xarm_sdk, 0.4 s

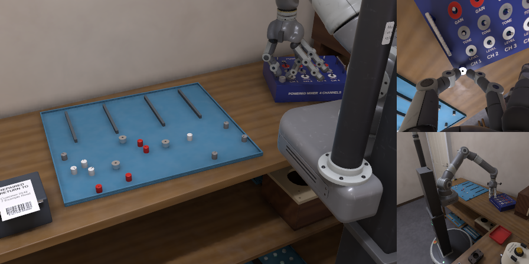R 615 -103 907, -3 -4 -100, -68 -73 5, 11, tips 0 -17 176, 30 125 157, 0 18 181, -30 124 158. Base. Camera -567 600 1549, 79 -28 -55, -33 -94 0
arm.set_servo_cartesian([614.6, -103.2, 906.8, 177.3, -0.2, -43.0])
arm.set_gripper_position(62)
arm.move_thumb(0.0, -16.6, 175.8)
arm.move_index(30.3, 125.2, 156.5)
arm.move_middle(0.0, 17.8, 180.6)
arm.move_ring(-30.3, 123.6, 158.1)
base.move(0.0, 0.0, 0.0)

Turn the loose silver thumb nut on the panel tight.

arm.set_servo_cartesian([614.1, -101.9, 908.2, 177.3, 0.0, 11.2])
arm.set_gripper_position(42)
arm.move_thumb(0.0, -16.9, 175.9)
arm.move_middle(0.0, 14.8, 178.6)
arm.move_ring(-30.3, 125.1, 157.3)
